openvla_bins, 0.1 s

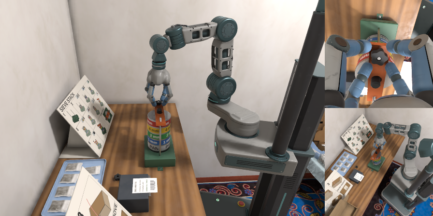R -18 -35 1062, -2 88 47, 82 29 -50, 41, tips 0 -30 158, 30 0 157, 0 30 158, -30 0 158. Base. Camera 1529, 2 -88 -47

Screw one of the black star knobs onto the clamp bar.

128 128 128 128 110 117 29 128 129 128 128 128 128 128 127 128 128 128 128 128 128 128
